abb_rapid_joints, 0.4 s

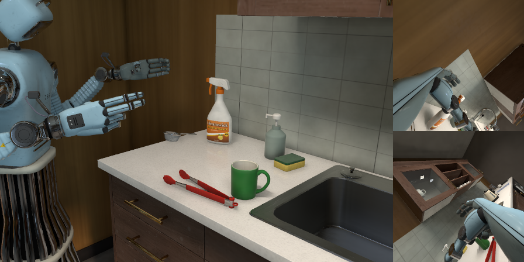R joints -20 51 25 140 49 -13 94, 433 -256 288, 41 91 -1, 88 -39 26, 108, tips 16 23 126, 26 155 127, 7 155 127, -9 63 72, -21 60 64. L joints -9 37 42 133 75 -37 71, 443 347 304, 51 -86 4, -84 -51 -16, 108, tips 16 -23 126, 25 -155 127, 7 -155 127, -11 -156 122, -28 -156 103. Torso joints 411. Camera 662 -1261 523, -2 95 -30, 100 2 0
T_ROB_R: MoveAbsJ [-19.8,51.4,25.4,139.9,48.9,-12.9,94.3], vmax, fine, tool0;
T_ROB_R: g_MoveTo 108.0;
T_ROB_R: Set_thumb [16.1,22.9,126.4];
T_ROB_R: Set_index [25.9,155.2,127.3];
T_ROB_R: Set_middle [6.5,155.1,127.3];
T_ROB_R: Set_ring [-9.2,62.7,71.9];
T_ROB_R: Set_little [-20.8,60.4,63.6];
T_ROB_L: MoveAbsJ [-8.9,36.8,42.1,132.9,75.4,-37.3,71.0], vmax, fine, tool0;
T_ROB_L: g_MoveTo 108.0;
T_ROB_L: Set_thumb [16.1,-22.9,126.3];
T_ROB_L: Set_index [24.9,-155.3,127.3];
T_ROB_L: Set_middle [6.5,-155.1,127.3];
T_ROB_L: Set_ring [-11.4,-155.8,122.4];
T_ROB_L: Set_little [-28.0,-155.7,103.1];
Set_torso [410.8];

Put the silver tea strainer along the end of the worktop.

T_ROB_R: MoveAbsJ [-6.0,56.9,6.5,129.7,41.1,-1.2,83.7], vmax, fine, tool0;
T_ROB_R: Set_thumb [16.1,22.8,126.3];
T_ROB_R: Set_index [25.9,155.3,127.3];
T_ROB_R: Set_ring [-9.3,62.7,71.5];
T_ROB_R: Set_little [-20.2,60.5,63.5];
T_ROB_L: MoveAbsJ [-8.9,36.8,42.1,132.8,75.5,-37.3,70.9], vmax, fine, tool0;
